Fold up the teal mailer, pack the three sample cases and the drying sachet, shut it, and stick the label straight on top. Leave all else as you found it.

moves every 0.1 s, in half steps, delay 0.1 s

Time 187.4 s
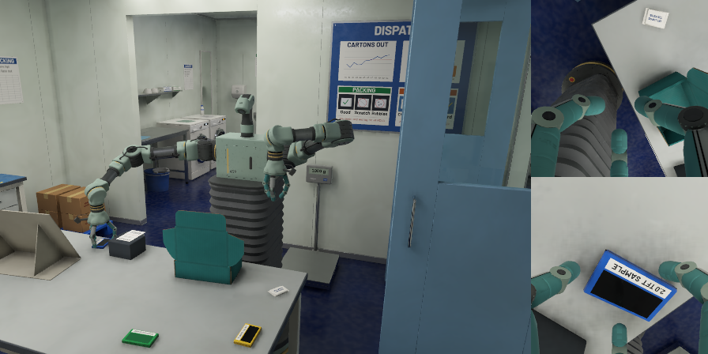C515 R308698681500600500512500599091t500447647i546526646m454527646e337606736 L512620624500600500476500403037t500527647i522487647m477486647e579558645

hold
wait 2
Rt500503500i496498500m504498500
Rt500511500i489494500m511494500
hold
Rt500511500i490494500m510494500
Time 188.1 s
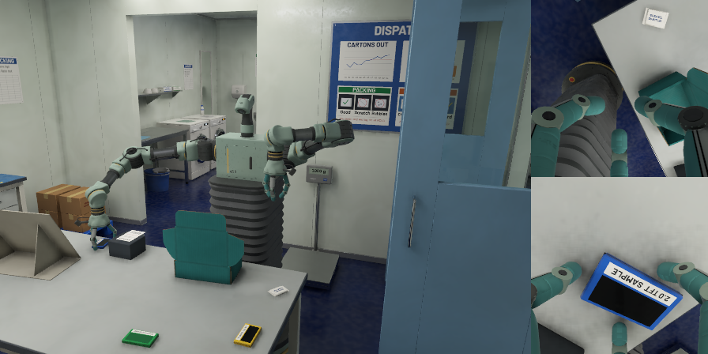C515 R308700681500600500512500599078t500453647i540523646m459524646e337607736 L512620624500600500476500403037t500527647i522487647m477486647e579558645

Rt500512500i490494500m510494500
Rt500503499i496498499m504498499
Rt500506498i490495498m510495498
Rt500510497i484491495m517491495
Rt500512497i483491495m517491495
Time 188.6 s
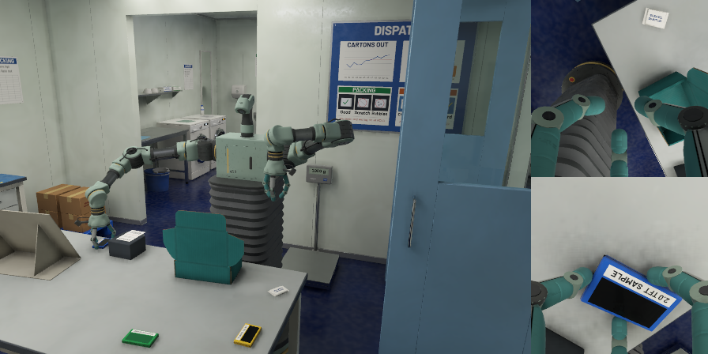C515 R308699681500600500512500599064t500461646i535520646m465520647e337607736 L512620624500600500476500403037t500527647i522487647m477486647e579558645

Rt500511497
Ri483493495
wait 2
R502468501m517492495
R502438501
R502404501
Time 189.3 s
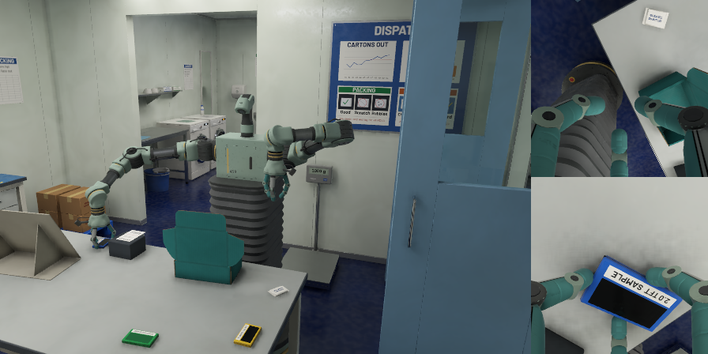C515 R308698681500600500512500599062t500462646i534519646m466519646e337605737 L512620624500600500476500403037t500527647i522487647m477486647e579558645

R504384502
R506372500
R517372496500504500500
R544388482502516501500e500454511 Le499500497
R576412467502528501500t500509498i483493495m517493495
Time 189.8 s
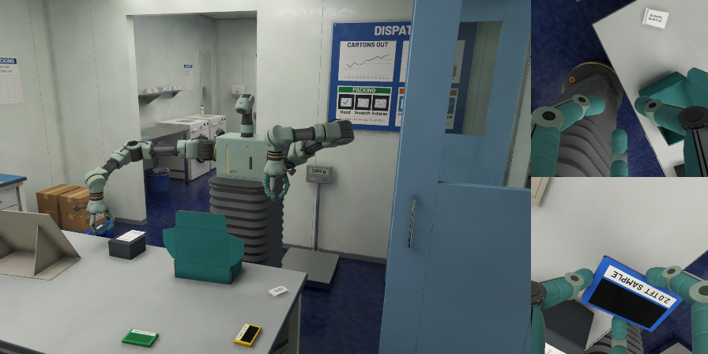C515 R309677681500600499512501599062t500462646i534519646m466519646e336597743 L512620624500600500476500403037t500527647i522487647m477486647e579558645

R609444452502538501500
R629470443500546500500
R640486439500548500500
R644494438500550500500
R644498438500552500500
